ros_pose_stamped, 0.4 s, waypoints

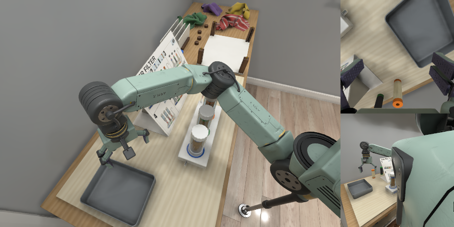R 559 402 184, 0 0 -100, 0 100 0, 120. Base. Camera 299 396 685, 50 -31 -81, -55 -84 -2
pose: {position: {x: 0.5593, y: 0.4018, z: 0.1837}, orientation: {x: 0.000, y: -1.000, z: 0.000, w: 0.000}}
gripper: {position: 0.1199}
base: {forward: 0.0000, left: 0.0000, turn_left: 0.000}

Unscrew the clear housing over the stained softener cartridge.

pose: {position: {x: 0.5645, y: 0.3561, z: 0.1976}, orientation: {x: -0.184, y: -0.983, z: 0.000, w: 0.000}}
gripper: {position: 0.0737}
base: {forward: -0.0001, left: -0.0002, turn_left: 0.000}
